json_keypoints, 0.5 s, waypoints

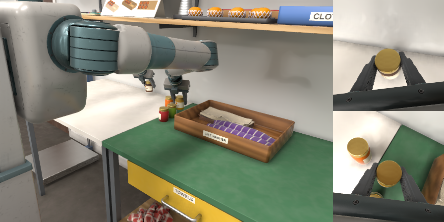R 822 46 66, 54 20 -82, 34 -94 0, 51. L 958 399 64, 67 22 -71, 31 -95 0, 51. Base. Camera -284 -737 529, 73 58 -36, 63 -78 3
{"right": {"points": [757.6, 22.2, 164.1, 810.3, 79.4, 66.1, 834.7, 12.7, 65.9]}, "left": {"points": [877.0, 373.1, 149.1, 968.6, 365.1, 64.1, 946.7, 432.7, 63.9]}, "base": [0.0, 0.0, 0.000]}

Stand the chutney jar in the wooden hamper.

{"right": {"points": [767.2, -29.3, 232.9, 824.9, 21.0, 134.9, 842.7, -41.6, 134.9]}, "left": {"points": [840.3, 311.2, 213.9, 930.6, 300.4, 129.1, 914.4, 363.4, 128.9]}}
